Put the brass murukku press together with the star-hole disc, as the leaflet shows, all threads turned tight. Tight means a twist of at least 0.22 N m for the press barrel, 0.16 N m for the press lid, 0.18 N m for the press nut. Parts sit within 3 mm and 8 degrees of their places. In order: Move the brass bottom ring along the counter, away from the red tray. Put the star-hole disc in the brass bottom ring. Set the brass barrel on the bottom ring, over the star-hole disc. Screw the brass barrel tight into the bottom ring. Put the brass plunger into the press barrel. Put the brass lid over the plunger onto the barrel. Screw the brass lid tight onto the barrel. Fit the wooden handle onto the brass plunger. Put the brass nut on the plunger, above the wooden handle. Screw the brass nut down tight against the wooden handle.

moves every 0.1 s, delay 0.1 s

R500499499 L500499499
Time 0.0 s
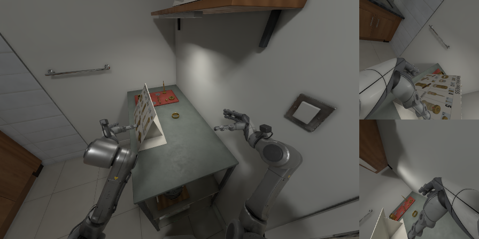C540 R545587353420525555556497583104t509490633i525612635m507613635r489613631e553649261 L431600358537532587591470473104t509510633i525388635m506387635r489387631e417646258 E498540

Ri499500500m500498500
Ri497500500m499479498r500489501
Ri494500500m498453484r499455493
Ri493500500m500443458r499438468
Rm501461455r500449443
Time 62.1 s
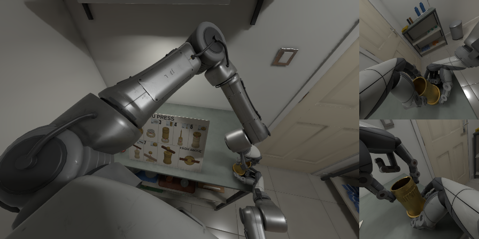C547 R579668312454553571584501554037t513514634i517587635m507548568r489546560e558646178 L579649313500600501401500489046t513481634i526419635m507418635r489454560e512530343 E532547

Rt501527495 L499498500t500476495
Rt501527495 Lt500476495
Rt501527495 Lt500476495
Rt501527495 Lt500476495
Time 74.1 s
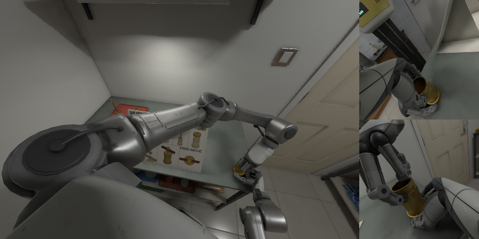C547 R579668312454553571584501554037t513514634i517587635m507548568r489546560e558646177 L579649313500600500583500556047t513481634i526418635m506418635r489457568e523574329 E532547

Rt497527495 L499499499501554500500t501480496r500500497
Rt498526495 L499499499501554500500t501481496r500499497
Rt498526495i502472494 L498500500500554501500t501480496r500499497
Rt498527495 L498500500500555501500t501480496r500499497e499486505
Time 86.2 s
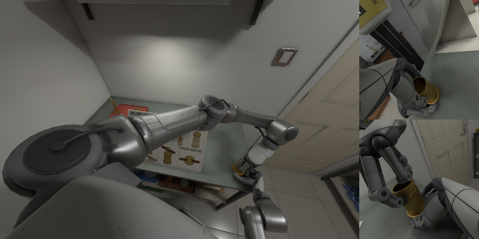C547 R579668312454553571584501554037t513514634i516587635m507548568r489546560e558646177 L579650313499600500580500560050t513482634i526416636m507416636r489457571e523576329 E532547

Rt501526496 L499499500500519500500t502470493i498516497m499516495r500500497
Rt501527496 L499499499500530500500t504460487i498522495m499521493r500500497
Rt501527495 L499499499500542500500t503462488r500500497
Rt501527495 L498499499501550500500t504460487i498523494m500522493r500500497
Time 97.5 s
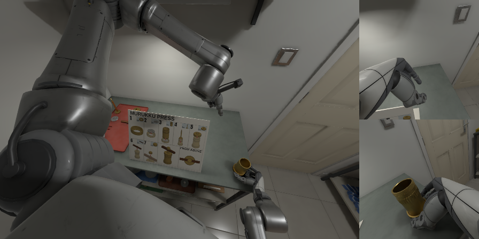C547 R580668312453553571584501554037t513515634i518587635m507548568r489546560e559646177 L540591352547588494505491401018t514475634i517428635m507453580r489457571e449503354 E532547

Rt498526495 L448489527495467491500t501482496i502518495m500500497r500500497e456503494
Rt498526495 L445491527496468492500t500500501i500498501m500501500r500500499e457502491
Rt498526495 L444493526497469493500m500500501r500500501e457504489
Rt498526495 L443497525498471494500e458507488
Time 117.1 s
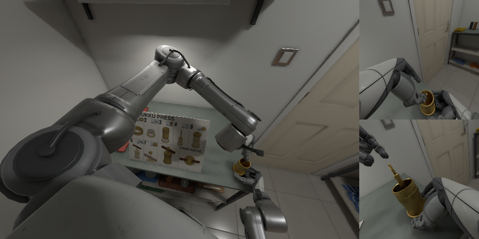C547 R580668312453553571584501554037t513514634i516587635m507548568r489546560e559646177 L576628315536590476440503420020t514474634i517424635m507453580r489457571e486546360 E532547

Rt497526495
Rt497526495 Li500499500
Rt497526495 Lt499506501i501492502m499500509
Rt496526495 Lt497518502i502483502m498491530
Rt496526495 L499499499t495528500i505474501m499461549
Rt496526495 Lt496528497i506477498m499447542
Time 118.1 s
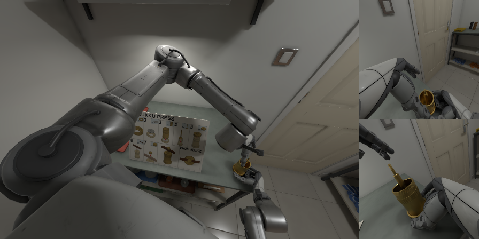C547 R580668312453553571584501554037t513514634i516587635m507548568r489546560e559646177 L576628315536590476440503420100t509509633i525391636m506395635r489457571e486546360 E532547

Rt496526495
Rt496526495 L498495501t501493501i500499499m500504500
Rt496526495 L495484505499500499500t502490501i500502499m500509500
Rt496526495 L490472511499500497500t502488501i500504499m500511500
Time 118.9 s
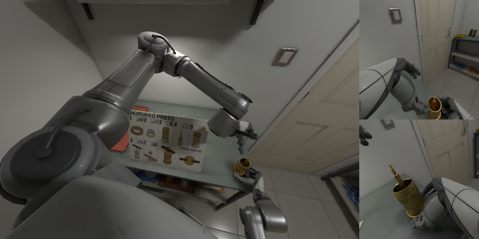C547 R580668312453553571584501554037t513514634i516587635m507548568r489546560e559646177 L570614323542588475441505419081t511497634i525399636m506401635r489457571e471535363 E532547

Rt496526495 L460463531500483496500t500492500i500504500m500505499r500499498
Rt496526495 L458467531499478498500t500500501i500501500m500501500r500499500
Rt496526495 L455472531498474500500t500502500i500502500r500500501
Rt496526495 L453477531497471501500e469481492
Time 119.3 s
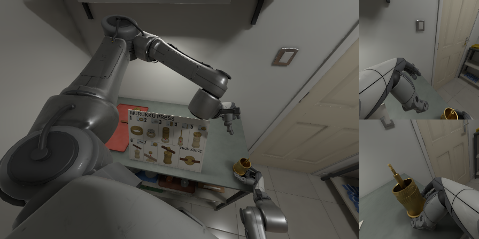C547 R580668312453553571584501554037t513514634i516587635m507548568r489546560e560646177 L551596339553584487466507406074t511493634i525402636m506404635r489456571e445524362 E532547

Rt496526495 L451481531496469503500
Rt496526495 L450485531495469504500
Rt496526495 L449490530495471505500
Rt496526495 L448494531494472506500
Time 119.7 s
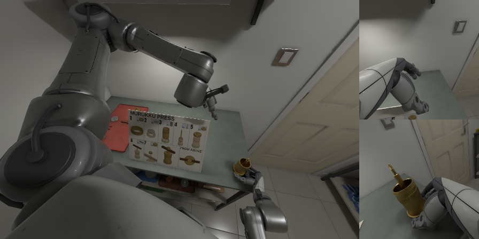C547 R580668312453553571584501554037t513514634i516587635m507548568r489546560e559646177 L530589353552585505508500400076t511495634i526403636m506403635r489457572e431519358 E532547

Rt496526495 L447499531494474506500e468495489
Rt496526495 L447503531494476506500e468498488
Rt496526495 L447506531495479506500e468501487
Rt496526495 L447510530496482507500
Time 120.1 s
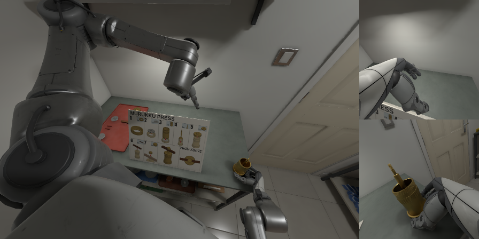C547 R580668312453553571584501554037t513514634i516587635m507548568r489546560e560646177 L508589367542589514543494410076t511495634i526403636m506403635r489457572e416518353 E532547

Rt496526495 L447514530497485507500
Rt496526495 L449517529498489507500
Rt496526495 L450518529499492507500
Rt496526495 L450520529499495507500
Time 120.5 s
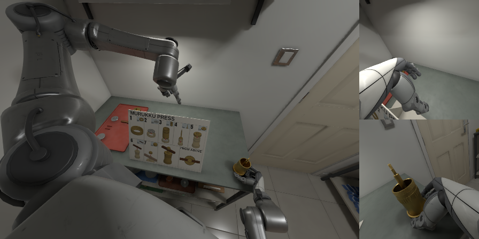C547 R580668312453553571584501554037t513514634i516587635m507548568r489546560e560646177 L488594378532593517559494420076t511495634i526403636m506403635r489457572e406520348 E532547

Rt496526495 L451523529500498507500
Rt496526495 L452524529500499507500e481505487
Rt496526495 L453526528500499507500e486504490
Rt496526495 L455527528499499507500
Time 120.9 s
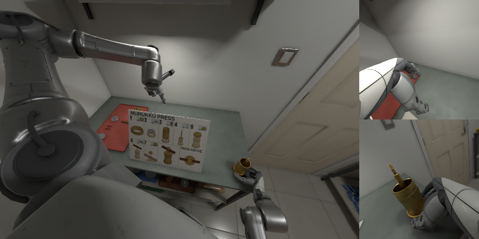C547 R580668312453553571584501554037t513515634i516588635m507548568r489546560e560646177 L467604391522596517563499422076t511495634i526403636m506403635r489457572e395523341 E532547

Rt496526495 L455529529498500507500
Rt496526495 L456531529497500506500
Rt496526495 L457532529497500506500
Rt496526495 L458533529497500505500
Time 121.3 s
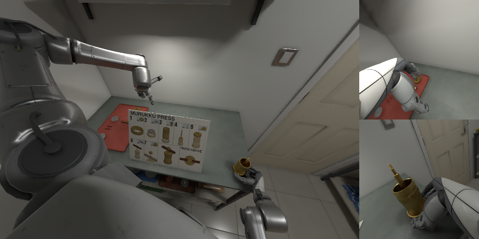C547 R580668312453553571584501554037t513515634i516587635m507548568r489546560e560646177 L445619405512598512563502423076t511495634i526403636m506403635r489457572e391527339 E532547

Rt496526495 L459535529497500505500
Rt496526495 L461536528496500504500
Rt496526495 L462537528496500504500e514518516
Rt496526495 L464537528497500504500e516520517
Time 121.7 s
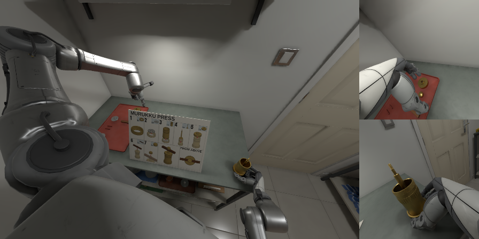C547 R580668312453553571584501554037t513514634i516587635m507548568r489546560e560646177 L429632416506600507563502422076t511495634i526403636m506403635r489457572e392532342 E532547

Rt496526495 L469536526497500503500e517523517
Rt496526495 L473534522498500502500
Rt496526495 L480530518499500502500
Rt496526495 L486526513499500501500
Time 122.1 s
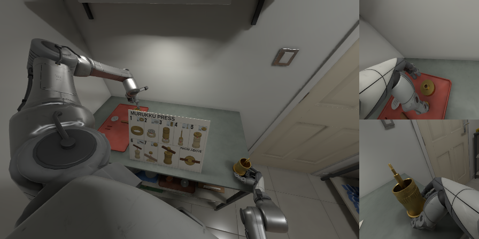C547 R580668312453553571584501554037t513514634i516587635m507548568r489546560e560646177 L414648427502600501563500422076t511495634i526403636m506403635r489457572e398541348 E532547

Rt496526495 L492521508
Rt496526495 L496514504
Rt496526495 L500506501501500501500
Rt496526495
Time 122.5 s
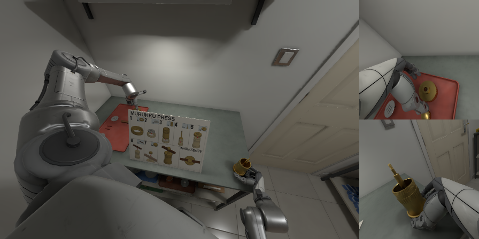C547 R580668312453553571584501554037t513514634i516587635m507548568r489546560e560646177 L409658431501600499563499422076t511495634i526403636m506403635r489457572e402548351 E532547

Rt496526495
Rt496526495 L501499498
Rt496526495 L501501498
Rt496526495 L502504499
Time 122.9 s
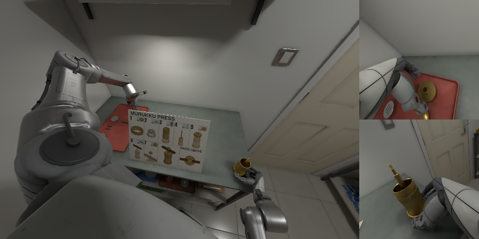C547 R580668312453553571584501554037t513514634i516587635m507548568r489546560e560646177 L409658432500600500563500422076t511495634i526403636m506403635r489457572e403549351 E532547

Rt496526495 L502508499
Rt496526495 L502511499
Rt496526495 L501512499
Rt496526495 L501511499
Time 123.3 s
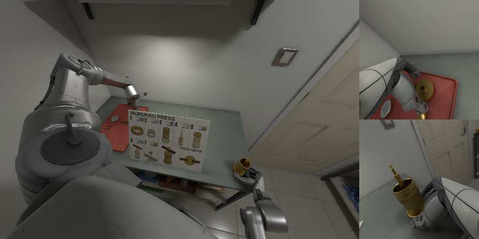C547 R580668312453553571584501554037t513514634i516587635m507548568r489546560e560646177 L410662432500600500563500422076t511495634i526403636m506403635r489457572e404551352 E532547

Rt496526495 L500509498
Rt496526495 L500506498
Rt495526495 L501503499
Rt495526495 L501501499
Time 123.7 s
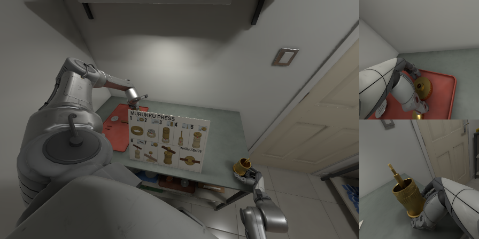C547 R580668312453553571584501554037t513514634i516587635m507548568r489546560e560646177 L410666431500600500563500422076t511495634i526403636m506403635r489457572e405555353 E532547

Rt495526495
Rt495526495
Rt495526495
Rt495526495
Rt495526495
Rt495526495 L501498498
Rt495526495 L502497498
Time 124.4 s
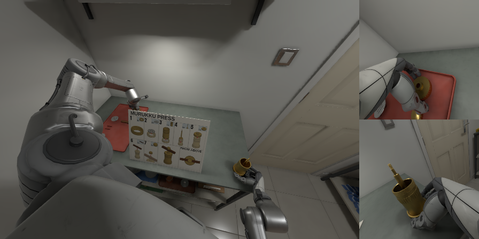C547 R580668312453553571584501554037t513514634i516587635m507548568r489546560e560646177 L410667432500600500563500422076t511495634i526403636m506403635r489457572e406555353 E532547

Rt495526495
Rt495526495
Rt495526495 L500499498
Rt495526495 Lt500499500i500499500m500501500
Rt495526495 Lt501496500i500503500m500504500
Rt495526495 Lt501495500m500505500
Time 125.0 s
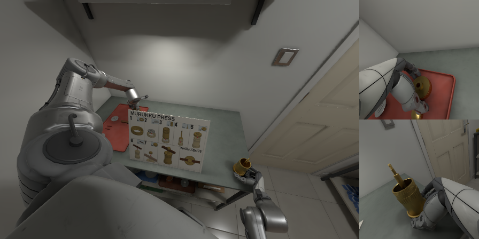C547 R580668312453553571584501554037t513514634i516587635m507548568r489546560e560646177 L410667431500600500563500422076t511495634i526402636m506404635r489457572e406555353 E532547

Rt495526495 Lt501495500i500503500m500505500
Rt495526495 Lt501496500i500503500m500505500
Rt495526495 Lt501496500i500504500m500505500
Rt495526495 Lt501496500m500505500
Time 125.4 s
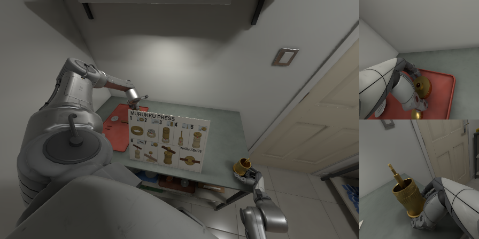C547 R580668312453553571584501554037t513514634i516587635m507548568r489546560e560646177 L410667431500600500563500422064t512489634i526407636m506410636r489457572e406555353 E532547

Rt495526495 Lt501496500i500504500m501500500
Rt495526495 Lt501496500i500504500
Rt495526495 Lt500501500i500504500m500498500
Rt495526495 Lt500499500i500501500m500502500
Rt495526495 Lt501490499i500504499m500506499r500500498
Rt495526495 Lt501480498i499509499m500510498r500500497
Rt495526495 Lt501476496i499511498m499511497r500500497
